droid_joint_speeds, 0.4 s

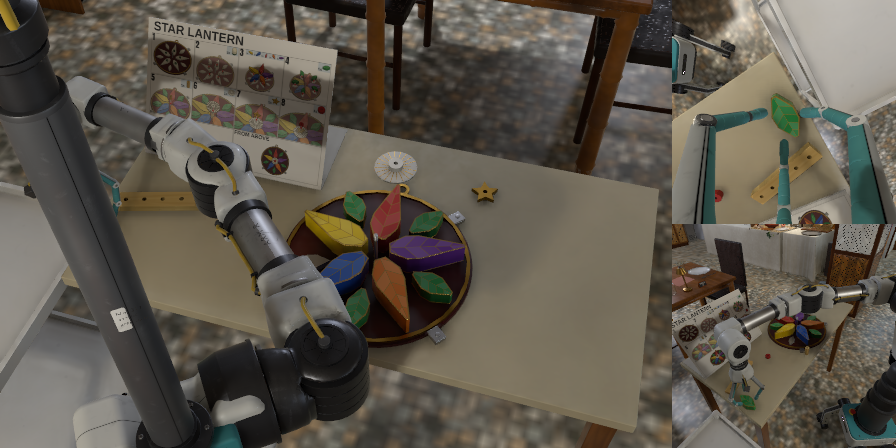R joints 93 -1 -92 36 -90 87 -134, 697 79 55, 0 0 -100, 99 -15 0, 57, tips 0 -35 199, 30 17 199, -30 18 200. Torso joints 293. Base. Camera -441 -74 1304, 60 -19 -78, -34 -94 -4

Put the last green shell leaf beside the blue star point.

[-0.08, -0.02, -0.03, -0.05, -0.02, -0.08, -0.03, 0.67, 0.000, 0.000, 0.000, 0.000, 0.000, 0.000, 0.000, 0.000, 0.000, 0.000, 0.000, 0.000, 0.000]
